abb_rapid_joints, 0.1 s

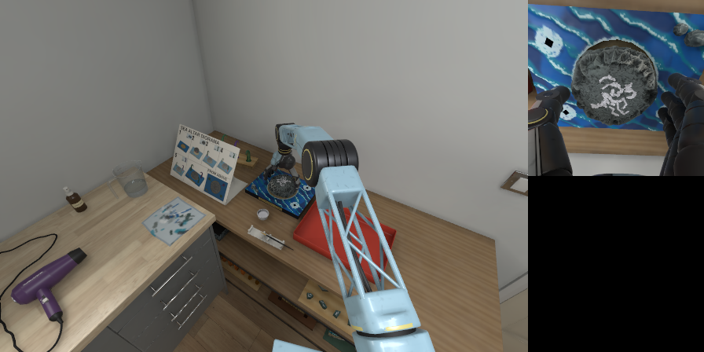R joints -21 67 2 50 -2 64 -46, 904 328 86, -1 -1 -100, 37 93 -1, 140, tips 0 -82 176, 30 84 178, 0 81 178, -30 83 178. Torso joints 577. Base. Camera 23 223 896, 73 17 -66, 23 -97 0
MoveAbsJ [-20.6,67.0,1.7,49.6,-1.8,64.0,-46.3], vmax, fine, tool0;
g_MoveTo 140.0;
Set_thumb [0.0,-82.4,176.2];
Set_index [30.3,83.8,178.2];
Set_middle [0.0,80.9,178.2];
Set_ring [-30.3,83.4,178.3];
Set_torso [576.8];
Set_base [0.0,0.0,0.0];

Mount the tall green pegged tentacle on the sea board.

MoveAbsJ [-20.5,63.7,1.9,51.0,-1.9,66.0,-46.2], vmax, fine, tool0;
g_MoveTo 124.2;
Set_thumb [0.0,-74.9,176.2];
Set_index [30.3,73.8,178.1];
Set_middle [0.0,70.3,178.2];
Set_ring [-30.3,73.4,178.2];
